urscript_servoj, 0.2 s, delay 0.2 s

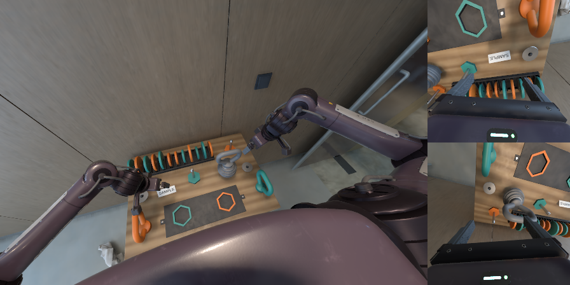R joints 24 77 -28 121 -77 -17 106, 429 -319 299, 28 9 -96, -29 96 0, 110. L joints 28 46 -47 113 -77 -47 113, 428 158 194, 28 -9 -96, 30 95 0, 110. Torso joints 925. Base. Camera 128 -25 822, 57 -19 -80, -31 -95 0
servoj([0.4215, 1.3392, -0.4824, 2.1168, -1.3475, -0.3025, 1.8536]) # right
rq_move(0) # right
servoj([0.4937, 0.7946, -0.8276, 1.9655, -1.3512, -0.8249, 1.9643]) # left
rq_move(0) # left
set_torso([0.925])
set_base([0.000, 0.000, 0.0000])

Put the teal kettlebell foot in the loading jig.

servoj([0.4159, 1.3497, -0.4793, 2.1349, -1.3437, -0.3017, 1.8660]) # right
servoj([0.4854, 0.8066, -0.8243, 1.9805, -1.3460, -0.8239, 1.9656]) # left
set_base([0.046, -0.028, -0.0216])
